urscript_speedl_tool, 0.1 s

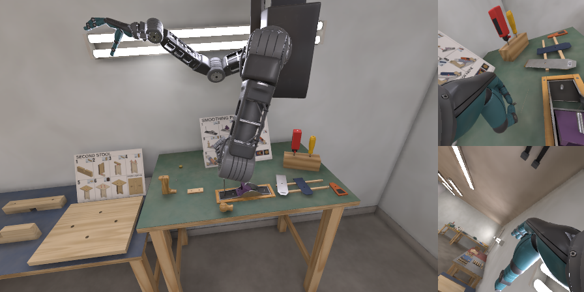R -484 -19 918, -81 57 -11, -57 -82 -7, 96, tips 15 -12 123, 21 106 124, 4 106 125, -13 107 122. L 107 640 864, 11 99 -13, -79 0 -62, 0, tips 18 -35 106, 19 -54 108, 7 -44 68, -10 -41 61. Base. Camera 680, -3 47 88, 100 5 0

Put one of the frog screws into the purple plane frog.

speedl(in_tool([0.000, 0.000, 0.000, 0.00, 0.00, 0.00]), a=5) # right
rq_move(0) # right
set_thumb([0.000, 0.000, 0.000]) # right
set_index([0.000, 0.000, 0.000]) # right
set_middle([0.000, 0.000, 0.000]) # right
set_ring([0.000, 0.000, 0.000]) # right
speedl(in_tool([0.000, 0.007, -0.004, 0.00, 0.00, 0.00]), a=5) # left
rq_move(255) # left
set_thumb([0.000, 0.000, 0.000]) # left
set_index([0.000, 0.000, 0.000]) # left
set_middle([0.000, 0.000, 0.000]) # left
set_ring([0.000, 0.000, 0.000]) # left
set_base([0.000, 0.000, 0.00])
